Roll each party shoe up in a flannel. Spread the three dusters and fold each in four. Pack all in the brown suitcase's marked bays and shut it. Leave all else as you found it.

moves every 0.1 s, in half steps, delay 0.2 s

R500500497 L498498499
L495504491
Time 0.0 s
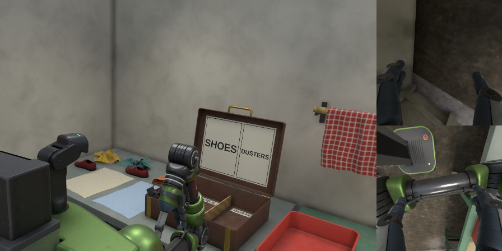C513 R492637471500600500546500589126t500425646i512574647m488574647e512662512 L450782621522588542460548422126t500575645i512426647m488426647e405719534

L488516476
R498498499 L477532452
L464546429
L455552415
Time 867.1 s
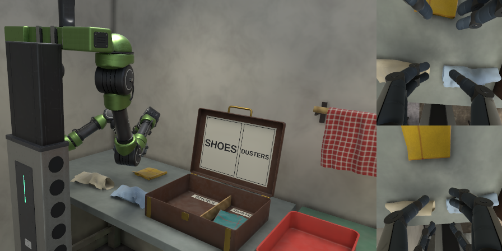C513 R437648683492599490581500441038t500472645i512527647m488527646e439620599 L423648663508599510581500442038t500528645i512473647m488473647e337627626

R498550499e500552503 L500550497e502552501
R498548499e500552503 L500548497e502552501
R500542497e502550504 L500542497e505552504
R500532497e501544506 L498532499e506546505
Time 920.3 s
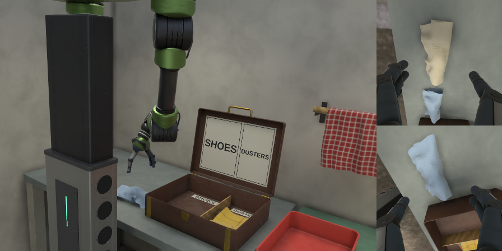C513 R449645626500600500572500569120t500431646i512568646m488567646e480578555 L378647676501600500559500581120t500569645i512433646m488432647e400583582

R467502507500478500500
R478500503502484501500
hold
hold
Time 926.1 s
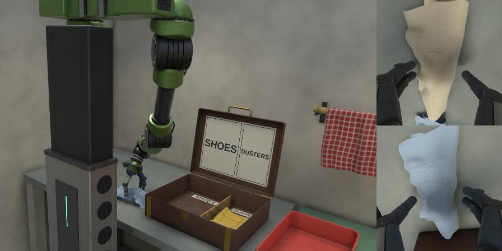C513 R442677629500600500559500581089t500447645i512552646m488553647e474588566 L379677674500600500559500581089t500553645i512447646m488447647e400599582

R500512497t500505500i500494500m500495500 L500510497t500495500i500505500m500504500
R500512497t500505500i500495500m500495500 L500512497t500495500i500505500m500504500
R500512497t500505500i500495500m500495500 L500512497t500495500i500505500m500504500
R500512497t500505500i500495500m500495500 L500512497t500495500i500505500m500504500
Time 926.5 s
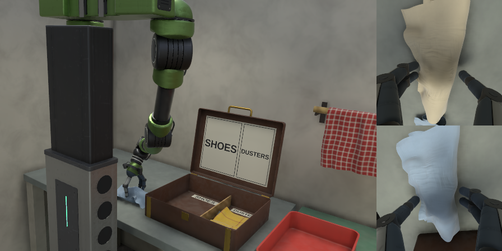C513 R442679629500600500559500581075t500453645i512545646m488546647e474588567 L379678674500600500559500581077t500547645i512454646m488452647e399599583

R500512497t500505500i500495500m500495500 L501512498t500495500i500505500m500504500
R501510496t500505500i500495500m500495500 L500510500t500495500i500505500m500505500
R501508498t500505500i500495500m500495500 L501508498t500495500i500505500
R501506498t500505500i500495500m500495500 L500506497t500495500i500505500m500505500
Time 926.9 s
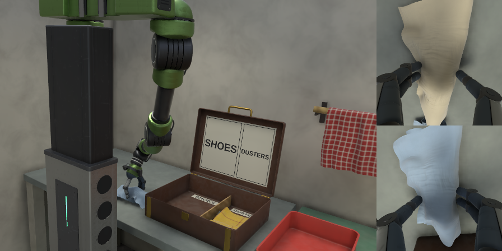C513 R442681629500600500559500581065t500458645i512540646m488541647e473587568 L379681674500600500559500581067t500541645i512459646m488456647e399599583

Rt500505500m500495500 Lt500495500m500505500
R501504498t500501500m500495500 Lm500505500
Ri500495500 Lt500499500i500505500m500505500
Rt500501500m500495500
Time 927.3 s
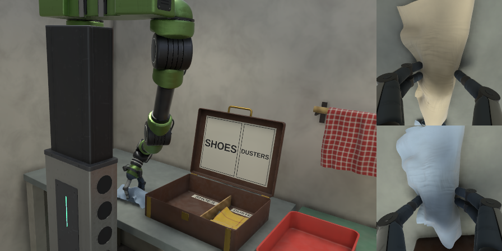C513 R442682629500600500559500581061t500460645i512538646m488537647e473586569 L379682674500600501559500581061t500538646i512460646m488461647e399599584

Rt500501500i500495500m500495500 Li500501500
Rt500501500i500500501m500495500 Lt500499500m500505500
Ri500499500m500499500 Lt500499500
Rt500507499i500496499m500496499 Lm500505499
Rt500512499i500491499m500492499 Lt500499500i500501500
Rt500515498i500489498m500489498 Lm500505500
Rt500515498 Lt500499500m500505500
hold
Rm500488498
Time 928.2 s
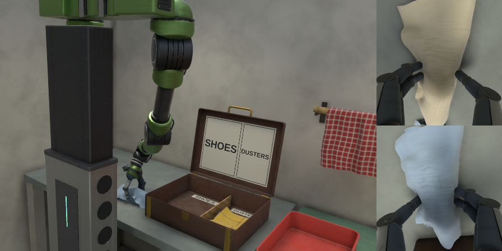C513 R442682629500600500559500581060t500459645i512536646m488536646e473586570 L379682674500600500559500581062t500540646i512460646m488463647e399599584

Lt500497500i500502500m500503500
Lt500491499i500506500m500507499
Lt500486498i500510499m500511498
Lt500485498i500511499
Li500511499m500512498
L501502496499500502500t500486498
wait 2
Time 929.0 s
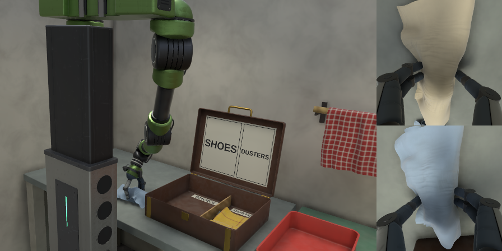C513 R442682629500600500559500581060t500459645i512536646m488536646e473586569 L379682674500600501559499581060t500538645i512461646m488463647e399599584

R501500496 L501498496
R501496496 L501496496
R501492496 L501492496i500511499
R500486497i500489499 L502488497m500512498
R500482497 L502482497t500486498
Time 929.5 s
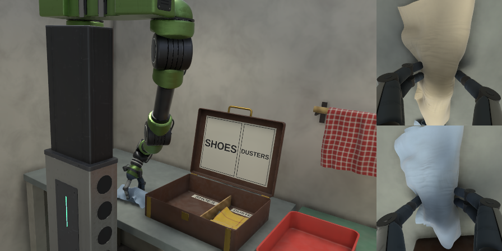C513 R442682629500600500559500581060t500459645i512536646m488536646e473586569 L379682674500600500558500581059t500538645i512461647m488463647e399599584

R500480497t500514498 L501480498
L500484497
Ri500489498 L500490497
R501496498 Lm500512498
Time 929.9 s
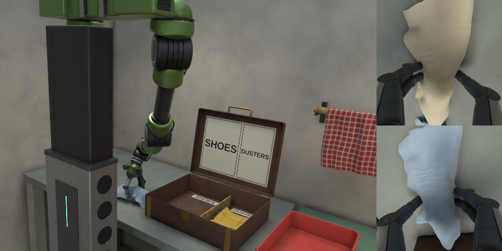C513 R442680629500600500559500581058t500460645i512535646m488535646e474587567 L379680674499600500559500581059t500538645i512461647m488464646e399599583

hold
hold
hold
hold
hold
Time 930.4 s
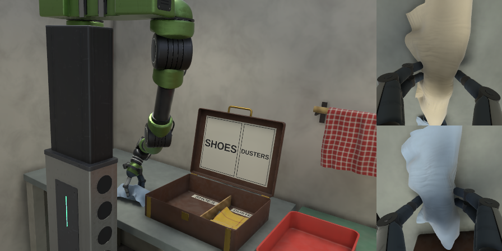C513 R442679629500600500559500581058t500460645i512535646m488535646e474588567 L379679674499600500559500581058t500538645i512461647m488464646e399599583

hold
R501498496
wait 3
L500494497
R501488498e500488503 L501486498e499490502
R501472498e500472503 L501470498e499474502
R500452497e500458500 L501452498e499458502
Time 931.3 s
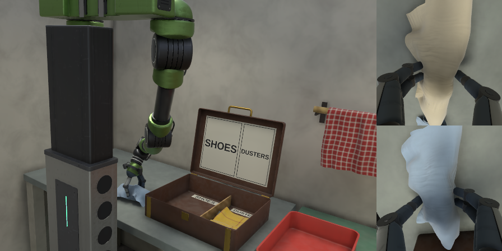C513 R442679628500600500559500581058t500460645i512535646m488535646e474588567 L379679674499600500559500581058t500538645i512461647m488464646e399599583

R500438497e500452497 L500438497e500450500
R500434497e501450496 L500436497e501448498
R500440497e500448500 L500440497e500448500
R501450496e499446504 L500450497e499448502
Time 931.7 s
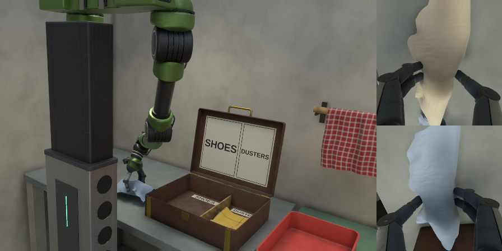C513 R442670629500600500559500581058t500460645i512535646m488535646e474582566 L379670674499600500559500581058t500538645i512461647m488464646e399593582

R500466497e498450509 L500466497e499454504
R501482498
hold
hold
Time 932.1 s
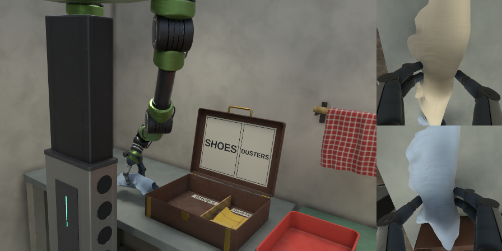C513 R442663628500600500559500581058t500460645i512535646m488535646e474573566 L379663674499600500559500581058t500538645i512461647m488464646e399584582

hold
hold
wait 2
R503490500500508500500 L506492499501508498500
R506482502500516500500 L509490502501516498500
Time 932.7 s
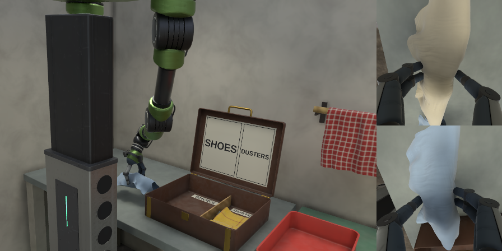C513 R442663629500600500559500581058t500460645i512535646m488535646e474572567 L379663674499600500559500581058t500538645i512461647m488464646e399583583

R510476503500524500500 L512486504501524498500
R513474503500528500500 L515484504500526500500
R516474502500530500500 L518482503500530500500
R518472503500532500500 L518482503500530500500
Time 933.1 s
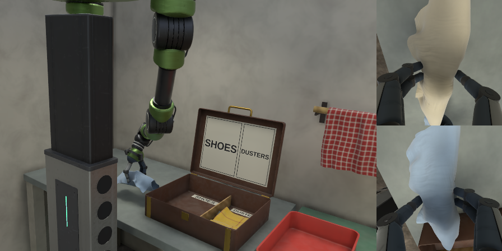C513 R443660629500600500567500575058t500460645i512535646m488535646e475573565 L380661675500600500566500575058t500538645i512461647m488464646e399583583

R519474502500534500500 L520482503500532500500
R520474503500534500500 L520484503500532500500
R523476503502534501500 L523484503500534500500
R526476502502534501500 L522484502500534500500
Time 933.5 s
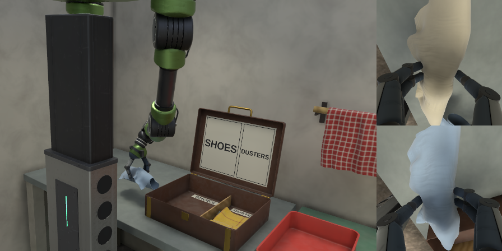C513 R446656630500600500580500560058t500460645i512535646m488535646e478575561 L383659676500600500579500562058t500538645i512461647m488464646e398583585

R531476499501534498500 L526484500501534498500
R536476500501534498500 L527484498501536498500
R540476498500534500500 L530484498500538500500
R544478496500536500500 L530484498500538500500
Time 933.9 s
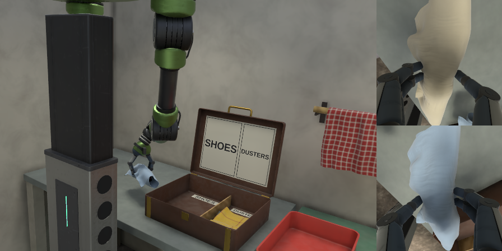C513 R450652631500600500590500543058t500460645i512535646m488535646e481577556 L387657677500600501590500544058t500538645i512461647m488464646e397583588

R543480493500536500500 L532484497500538500500
R545484491500534500500 L532484494498538499500
R544488489500534500500 L535484491498538499500
R544492489500534500500 L535486491500536500500
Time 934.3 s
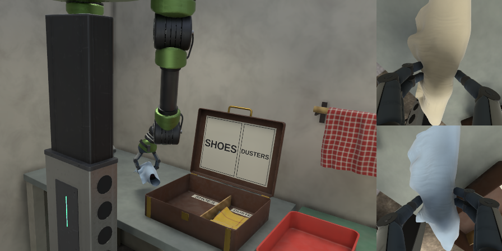C513 R458648631500600500597500523058t500460645i512535646m488535646e483579550 L393654677500600501597500523058t500538645i512461647m488464646e397583590

R544494486501534498500 L536486490500534500500
R545494484501534498500 L536488490500532500500
R546496483501536498500 L536488490500532500500
R546496483500536500500 L536488490500530500500
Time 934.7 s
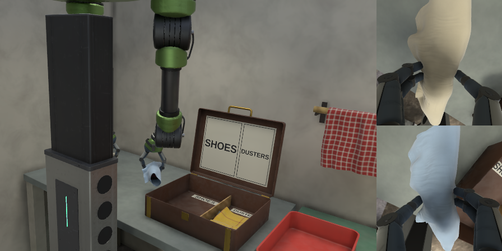C513 R465647629500600500600500502058t500460645i512535646m488535646e485581545 L399652675500600500600500501058t500538645i512461647m488464646e396583591

R547498481500536500500 L534488488500528500500
R549496479500536500500 L535490487500526500500
R550496478501534498500 L537490485500526500500
R550496478501532498500 L537490485501526498500
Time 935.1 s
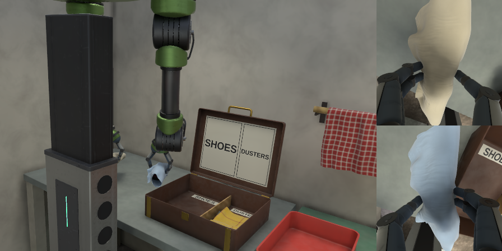C513 R474647627500600500598500481058t500460645i512535646m488535646e487582538 L405651674500600500599500483058t500538645i512461647m488464646e397583592

R550498475500528500500 L538490484501526498500
R548498474500526500500 L536492483500524500500
R548498474500522500500 L536492483500522500500
R545498474501518498500 L536492483498522499500
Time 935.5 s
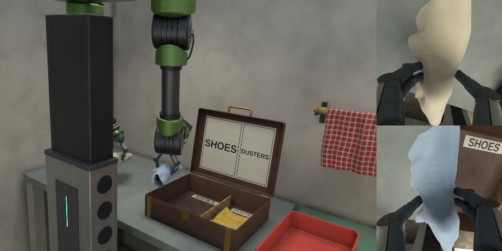C513 R482647623500600500593500463058t500460645i512535646m488535646e487583532 L411649672500600501595500468058t500538645i512461647m488464646e397583591

R544498473501514498500 L536492483498520499500
R544498473501510498500 L536492483500518500500
R542500472500508500500 L533494483500516500500
R541498473500508500500 L533494483500514500500
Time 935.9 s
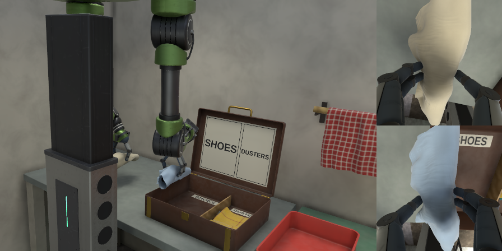C513 R490647619500600500588500453058t500460645i512535646m488535646e487583527 L418649669500600500590500456058t500538645i512462647m488464646e397583591

R541500473500508500500 L532494482500512500500
R541500473500508500500 L530494480500508500500
R539500472500506500500 L530494480501508498500
R539500472500506500500 L530496480501506498500
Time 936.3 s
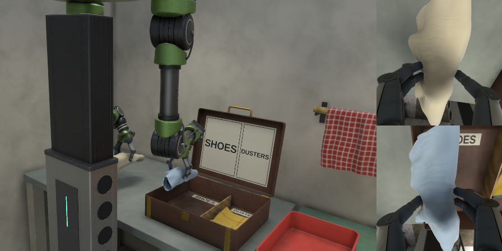C513 R497647615500600500586500449058t500460645i512535646m488535646e486583524 L423648667500600500586500449058t500538645i512462647m488464646e397583590

R538500474500506500500 L530496480501506498500
R538500474498506499500 L529496482500506500500
R535500474 L529494482500506500500
R534500476500504497500 L528494484
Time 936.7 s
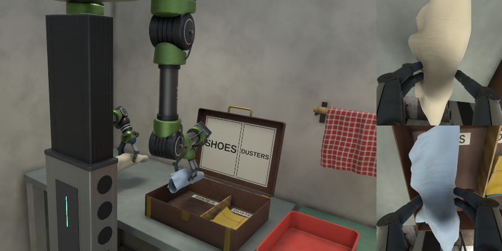C513 R504647610499600500584501445058t500460645i512535646m488535646e485583522 L429647663500600501584500446058t500538645i512462647m488464646e397583589

R533502477501504498500 L526496482500504500500
R531502476500504500500 L523496483500504500500
R530500478 L523496483500504500500
R528500476500502500500 L522496484
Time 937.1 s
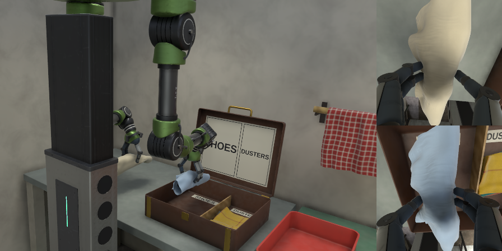C513 R510648606500600500582500443058t500460645i512535646m488535646e484583520 L434647661500600500582500443058t500538645i512462647m488464646e397583588

R529500479 L521496486
R526502480 L519498485498502499500
R525502481 L518498486
R522502482498502499500 L517498485
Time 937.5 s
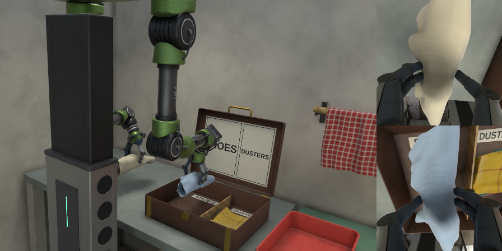C513 R516648603500600500582500442058t500460645i512535646m488535646e484583520 L438647659500600500582500442058t500538645i512462647m488464646e396583587

R521500483 L515496487
R518500483 L514496488
L509498492
R505498494
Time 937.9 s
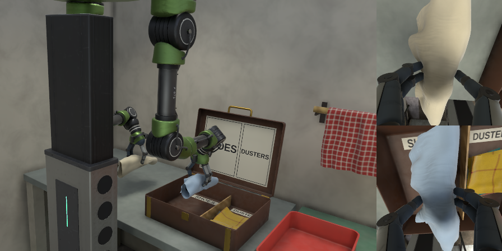C513 R520649600500600500581500442058t500460645i512535646m488535646e483583520 L441646656500600500581500442058t500538645i512462647m488464646e396583586

hold
hold
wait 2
R498498499502500501500
hold
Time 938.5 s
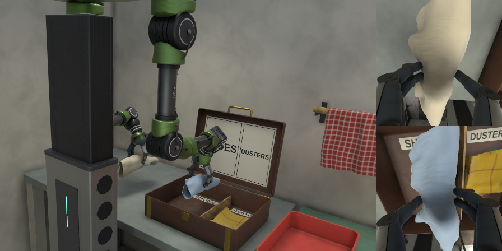C513 R521649599500600499581499442058t500460645i512535646m488535646e483583520 L442647656500600500581500442058t500538645i512462647m488464646e396583586

R498500499
hold
hold
hold
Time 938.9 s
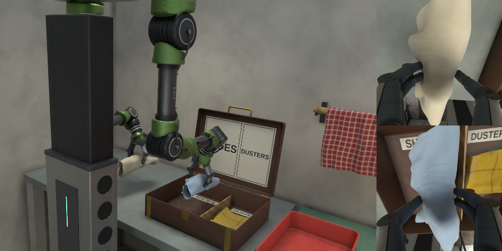C513 R521649599500600500581500442058t500460645i512535646m488535646e483583520 L442647656500600500581500442058t500538645i512462647m488464646e396583586

R501504498
R504510495
R506516495
R506518495
R506522495
